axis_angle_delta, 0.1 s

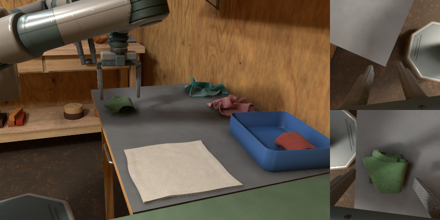R 462 -160 868, 0 0 -100, 97 -24 0, 127. L 443 169 940, 9 -24 -97, -94 -34 0, 50. Base. Camera 76 -1135 1203, 48 80 -35, 86 -51 3

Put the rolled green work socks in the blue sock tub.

right position: 0.0 0.0 -0.6
base: 0.0 0.0 0.0
